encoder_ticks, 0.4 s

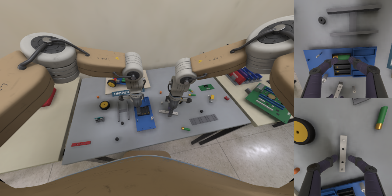R joints 100 6 -128 92 -52 8 5, 384 -137 831, -1 0 -100, -99 16 1, 26, tips 0 -22 146, 0 21 146. L joints 93 -5 -112 76 -69 7 2, 385 51 852, 0 0 -100, 99 17 0, 26, tips 0 22 146, 0 -20 146. Torso joints 514. Base. Head 0 54. Camera 94 -1 1374, 58 0 -81, 0 -100 0
3182,2118,587,3092,1454,2136,2100,26,0,-22,146,0,21,146,3106,1987,771,2915,1265,2128,2075,26,0,22,146,0,-20,146,514,0,0,2048,2047,2666

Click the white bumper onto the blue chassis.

3162,2114,580,3081,1464,2117,2096,16,0,-17,146,0,17,146,3185,2065,771,3035,1267,2161,2108,21,0,21,146,0,-20,147,513,0,0,2048,2048,2666
